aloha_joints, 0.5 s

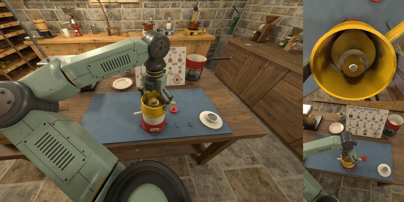R joints -60 111 64 122 58 99 -35, 567 -47 188, -1 -1 -100, -57 -82 1, 120. Torso joints 617. Base. Head -5 45. Camera 237 -7 529, 70 -6 -71, -9 -100 0
[-1.056, 1.929, 1.110, 2.135, 1.009, 1.733, -0.607, 1.00, 0.617, 0.000, 0.000, 0.000, -0.086, 0.785]

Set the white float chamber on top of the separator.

[-0.964, 1.981, 1.125, 2.002, 0.996, 1.762, -0.585, 1.00, 0.617, 0.000, 0.000, 0.000, -0.086, 0.785]
